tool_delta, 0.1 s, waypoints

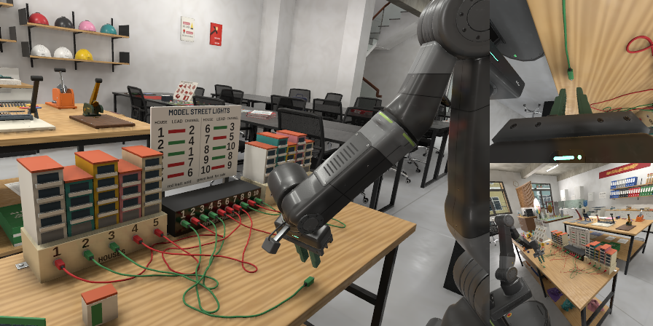R 179 394 677, 34 86 37, -74 0 68, 20. Base. Camera 466, 2 26 97, 100 -8 0

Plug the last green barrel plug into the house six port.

R516500539500500500500 B500500500
